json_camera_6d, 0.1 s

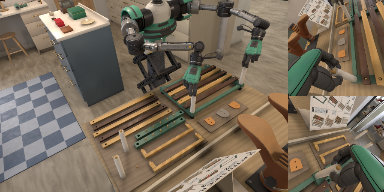R 255 -19 985, 11 76 64, -44 62 -65, 16, tips 14 31 124, 23 61 124, 6 62 124, -10 42 56, -22 42 51. L 591 -186 1123, 11 75 65, 53 -60 60, 16, tips 16 -31 124, 24 -62 125, 6 -63 125, -10 -43 56, -22 -42 51. Base. Camera 839, -11 -76 -65
{"right": {"position": [0.255, -0.019, 0.985], "rotation": [0.889, 0.211, -0.406, -0.443, 0.619, -0.648], "gripper": 0.016, "thumb": [0.014, 0.031, 0.124], "index": [0.023, 0.061, 0.124], "middle": [0.006, 0.062, 0.124], "ring": [-0.010, 0.042, 0.056], "little": [-0.022, 0.042, 0.051]}, "left": {"position": [0.591, -0.186, 1.123], "rotation": [-0.841, -0.280, 0.464, 0.530, -0.600, 0.599], "gripper": 0.016, "thumb": [0.016, -0.031, 0.124], "index": [0.024, -0.062, 0.125], "middle": [0.006, -0.063, 0.125], "ring": [-0.010, -0.043, 0.056], "little": [-0.022, -0.042, 0.051]}, "base": [0.000, 0.000, 0.000]}

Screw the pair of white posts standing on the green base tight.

{"right": {"position": [0.255, -0.020, 0.985], "rotation": [0.691, 0.408, -0.597, -0.715, 0.506, -0.482], "gripper": 0.001, "thumb": [0.018, 0.049, 0.118], "index": [0.022, 0.053, 0.122], "middle": [0.006, 0.052, 0.120], "ring": [-0.010, 0.043, 0.055], "little": [-0.021, 0.041, 0.051]}, "left": {"position": [0.591, -0.187, 1.123], "rotation": [-0.622, -0.458, 0.635, 0.775, -0.478, 0.414], "gripper": 0.001, "thumb": [0.016, -0.044, 0.120], "index": [0.023, -0.055, 0.123], "middle": [0.006, -0.056, 0.123], "ring": [-0.010, -0.043, 0.056], "little": [-0.021, -0.042, 0.051]}, "base": [0.000, 0.000, 0.000]}
